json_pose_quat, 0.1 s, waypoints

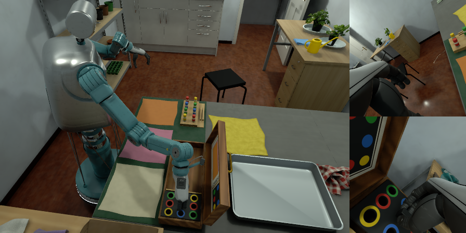R 256 -740 76, -1 0 -100, -52 -85 1, 9, tips 16 35 124, 21 59 125, 5 58 125. L 426 173 227, 9 0 -100, -100 4 -9, 70, tips 15 -4 125, 21 -89 126, 4 -89 125. Base. Camera 32 -1121 927, 34 68 -66, 90 -44 0
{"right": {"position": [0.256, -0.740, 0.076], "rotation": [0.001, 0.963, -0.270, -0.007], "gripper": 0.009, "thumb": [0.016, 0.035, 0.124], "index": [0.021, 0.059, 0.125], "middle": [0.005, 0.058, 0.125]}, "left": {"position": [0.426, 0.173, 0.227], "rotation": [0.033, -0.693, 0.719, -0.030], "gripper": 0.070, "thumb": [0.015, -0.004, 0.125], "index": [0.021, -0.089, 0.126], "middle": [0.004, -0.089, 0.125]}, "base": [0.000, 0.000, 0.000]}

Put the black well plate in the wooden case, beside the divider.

{"right": {"position": [0.256, -0.740, 0.074], "rotation": [-0.005, 0.964, -0.265, -0.010], "gripper": 0.000, "thumb": [0.016, 0.054, 0.117], "index": [0.021, 0.049, 0.121], "middle": [0.004, 0.050, 0.121]}, "left": {"index": [0.021, -0.089, 0.125], "middle": [0.004, -0.090, 0.125]}, "base": [0.000, 0.000, 0.001]}
